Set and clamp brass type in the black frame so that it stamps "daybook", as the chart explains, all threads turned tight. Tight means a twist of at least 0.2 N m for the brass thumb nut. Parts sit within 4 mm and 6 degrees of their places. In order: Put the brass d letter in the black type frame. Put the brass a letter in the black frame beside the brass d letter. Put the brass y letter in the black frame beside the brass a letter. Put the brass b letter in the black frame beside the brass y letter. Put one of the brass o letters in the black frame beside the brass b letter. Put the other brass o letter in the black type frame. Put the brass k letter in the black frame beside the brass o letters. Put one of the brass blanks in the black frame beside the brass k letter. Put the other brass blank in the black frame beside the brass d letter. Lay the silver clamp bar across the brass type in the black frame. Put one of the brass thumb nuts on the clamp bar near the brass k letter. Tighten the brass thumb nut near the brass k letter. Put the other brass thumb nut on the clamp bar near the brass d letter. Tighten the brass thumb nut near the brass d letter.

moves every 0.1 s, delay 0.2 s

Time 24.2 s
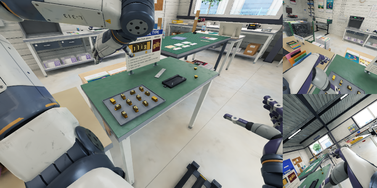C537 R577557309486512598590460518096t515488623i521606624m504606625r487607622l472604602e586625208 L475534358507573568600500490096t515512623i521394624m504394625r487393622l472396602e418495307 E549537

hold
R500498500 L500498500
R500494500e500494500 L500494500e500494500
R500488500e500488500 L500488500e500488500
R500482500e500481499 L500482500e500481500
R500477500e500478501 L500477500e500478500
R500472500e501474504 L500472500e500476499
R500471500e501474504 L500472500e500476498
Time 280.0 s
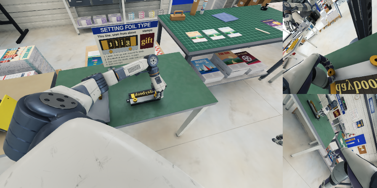C554 R630610264534591525459490591096t515488623i521606624m504606625r487607622l472604602e604598159 L522650358501600500465500594018t515470624i524437625m506436625r490457556l478459551e450599338 E537554

L501500501500526501500
L500500501500513501500e510490506
hold
hold
hold
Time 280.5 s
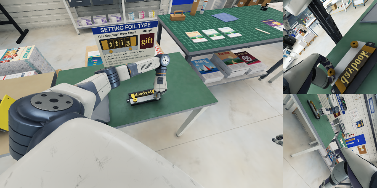C554 R630610264534591526459490591096t515488623i521606624m504606625r487607622l472604602e604598159 L523650358500600500506500600018t515470624i524437625m506436625r490457556l478459551e460594342 E537554

L500500501500498500500t500488497i499507498m500506498
L500500501500496500500t500498500i500501500m500501500
L500500501500490500500t500502500i500498500m500498500
L500500501500481500500t500504500i500496500m500496500
L500501500500467500500
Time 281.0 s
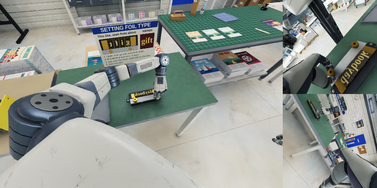C554 R630610264534591526459490591096t515488623i521606624m504606625r487607622l472604602e604598159 L523650358500600500500500600021t515471624i524435626m506435626r490457556l478459551e459594342 E537554

L499501500500454500500
L498500499500446500500
L498500499500443499500i500498500m500499500r500502504l500500502
L498500498500443499500l500500503e447504483
L499500499500444500500r500501504l500501503
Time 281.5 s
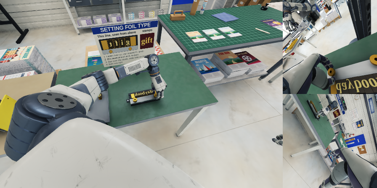C554 R630610264534591526459490591096t515488623i521606624m504606625r487607622l472604602e604598159 L522650358500600500426500567028t515474624i524432626m506431626r490458558l478459552e441599337 E537554

L500500499500445500500r500500504l500501503
L501500498501446499500t500501500r500500504l501502505e468507479
L501500498501446499500e479518473
L501500498501446499500r500500502
L501500499500446500500r500500502l500500502
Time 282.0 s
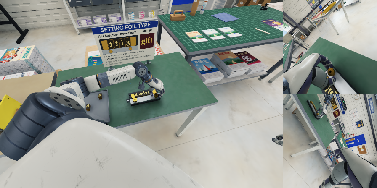C554 R630610264534591526459490591096t515488623i521606624m504606625r487607622l472604602e603598159 L522650358499600500400499491029t515475624i524431626m506431626r490459563l479461558e423602327 E537554

L502500499501444500500l500500501e516537469
L502501500501443500500r500501501
L502501499501443500500r500501501
L501500500501453501500
L501500499501466501500
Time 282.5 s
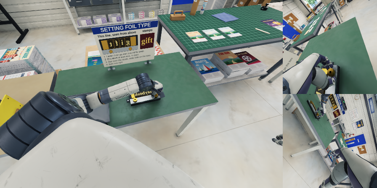C554 R630610264534591526459490591096t515488623i521606624m504606625r487607622l472604602e604598159 L523650358501600500454500411029t515475624i524431626m506431626r490459565l479461559e431618313 E537554

L500501500500481501500
hold
hold
hold
hold
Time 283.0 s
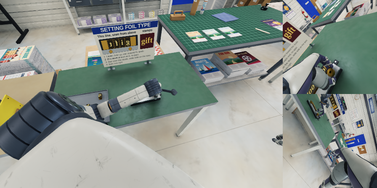C554 R630610264534591526459490591096t515488623i521606624m504606625r487607622l472604602e604598159 L523650358501600500475500403029t515475624i524431626m506431626r490460566l479461559e440624308 E537554

Lt500491501i500506500m500506500
hold
Lt500495500i500507500m500506500
Lt500495498i499503499m500503498
Lt501484494i498508497m500508496r500500498l500500499
Lt503474490i498512495m499512494r500500497l501500497
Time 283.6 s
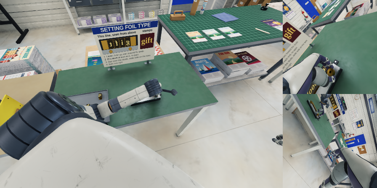C554 R630610264534591526459490591096t515488623i521606624m504606625r487607622l472604602e604598159 L523650358500600500475500403021t515471625i524436626m506434626r490460566l479461559e440624308 E537554

L500499500500503500500t503468487i498515495m499515494
L500499500500510500500i498515495m499515494r500500497l501499497
L500499500500522500500r500500497l501500497
L500499500500536500500
L499499500500547500500r500500497l500500498
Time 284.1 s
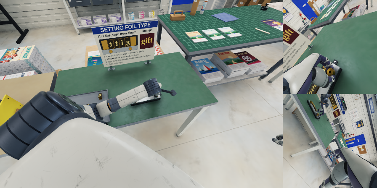C554 R630610264534591526459490591096t515488623i521606624m504606625r487607622l472604602e603598159 L523650357500600500462500407018t515469624i524437625m506435625r490460561l479460555e436622310 E537554

L499499500500552499500
L499499500500553499500i497515495r500499497l500499498
L499500501500553499500
L499500501499553499500
L500499501499553499500r499499499l500499499
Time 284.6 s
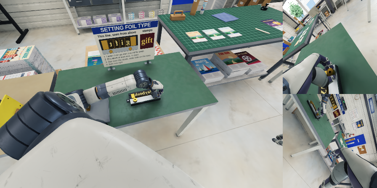C554 R630610264534591526459490591096t515488623i521606624m504606625r487607622l472604602e604598159 L523650357499600501403499474018t515469624i524436625m506435625r491459557l479460552e423606323 E537554

L500499501499552499500
L500499501500553500500
L500499501500549500500r500499499l500499499
L500499501499539500500
L500499500499528500500
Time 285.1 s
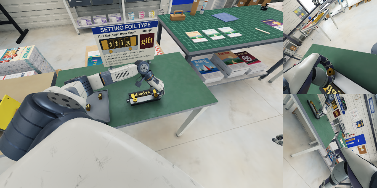C554 R630610264534591525459490591096t515488623i521606624m504606625r487607622l472604602e604598159 L522650358500600501413499548018t515469624i524436625m506435625r490458557l478459551e432600333 E537554

L500499500499522500500
L500499500500519500500
L500499501500519500500
L500499501500518500500
L500499501500518500500
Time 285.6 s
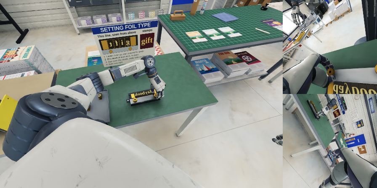C554 R630610264534591525459490591096t515488623i521606624m504606625r487607622l472604602e604598159 L522650358500600500438500578018t517468624i524436626m505435625r490458556l478458551e442599337 E537554

L499499501500518500500t498471487i498516494r500499500
L499499501500519501500
L499499501500518501500
L500499501500518500500t496472488m500515493
L500499501500518500500
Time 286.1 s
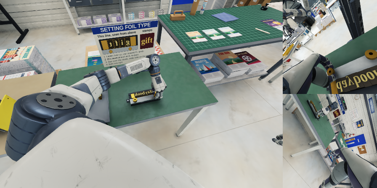C554 R630610264534591525459490591096t515488623i521606624m504606625r487607622l472604602e603598159 L522650358500600499464501593017t519467624i524436625m505435625r490457556l478458551e450597339 E537554

L500499501501519500500
L500499501501519500500t494473488m501515493
L500499501500519500500
L500499501500516501500
L499499501500510501500
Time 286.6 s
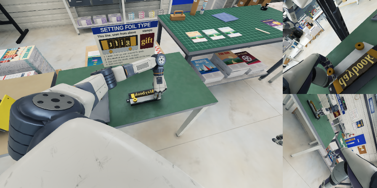C554 R630610264534591526459490591096t515488623i521606624m504606625r487607622l472604602e603598159 L523650359501600500494500600017t518467624i524435625m505436625r490457556l478458551e457595341 E537554

Lt494473489i497518494
hold
hold
L498499500500499500500t495477491i497516495m501512495
L499499499500496500500t497490497i499507498m501505498
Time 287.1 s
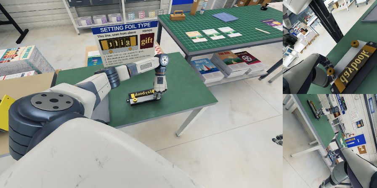C554 R630610264534591526459490591096t515488623i521606624m504606625r487607622l472604602e603598159 L523650359500600500502500600017t517467624i524434626m505436625r490457556l478458551e460595341 E537554

L499500499500490500500t500501500i500499500m500499500
L499500498500482500500t500502500i500497500m500497500
L499500498500466500500t500504500i500495500m499495500
L499500498500453500500
L498500499500445500500i500499500m500499500
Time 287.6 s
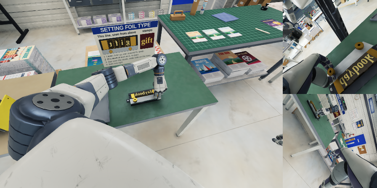C554 R630610264534591526459490591096t515488623i521606624m504606625r487607622l472604602e603598159 L523650358500600500469500595026t517472625i524430626m504432625r490457556l478458551e454597340 E537554

L499500499500444500500e448507484
L499500499500455499500t499502500m501501500r500501502l500501501
L500499499500469499500t498503500m501500500r500500504l501502505
L501500499500484499500i500501500r500501504l500501504
Lr500502506l501502504
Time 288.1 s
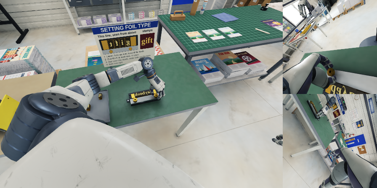C554 R630610264534591526459490591096t515488623i521606624m504606625r487607622l472604602e604598159 L522650358500600500414500551028t516474624i524430626m505432625r490457559l479460554e434600334 E537554

Lm501500500r500502505l501502503
Lr500501504l501502503
Ll500500502
Lt499490500i500506500m500510500r500500502l500499502
hold
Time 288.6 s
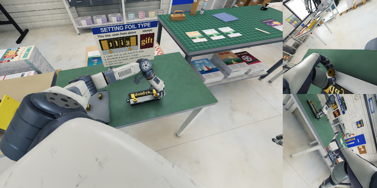C554 R630610264534591526459490591096t515488623i521606624m504606625r487607622l472604602e603598159 L522650358500600500413500549029t516475624i524431626m506432625r490459565l479462558e433600333 E537554

Lt500495500i499506500m500502500
Li499502500m500501499
Lt501486496i499507498m500508497r500500499l500500499
Lt502475491i498512496m499514494r500500497l500500497
hold
Lr500500497
Lm500513495r500500497l501499498
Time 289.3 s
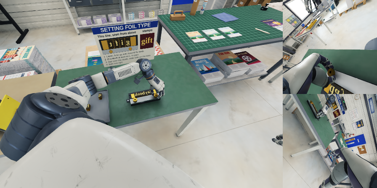C554 R630610264534591526459490591096t515488623i521606624m504606625r487607622l472604602e603598159 L522650358500600500413500549018t516470625i524436626m506436626r490460564l479461557e433600333 E537554

L499500500l501499498
Lt501477492r500500497l501499498
Lr500500497l500500498
L499500500500503500500
L499500500500508500500r499499497l500500498
L498500501500512500500t501476491i498513495
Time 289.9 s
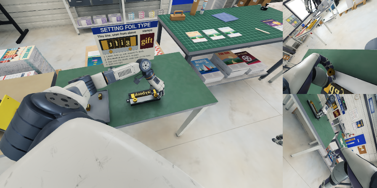C554 R630610264534591526459490591096t515488623i521606624m504606625r487607622l472604602e603598159 L522650358500600500413500549018t515469625i524436626m506436626r491460559l479460554e432600333 E537554

L498500501500514500500t501473490i498514495m500515494l500499498
L498500501500515501500t501470488i498516494m500517493r500499499
L498500501500515501500t500469487i498517494m500518492l500499499
L498500501500515500500r500498499
L498500501500515500500t498470487
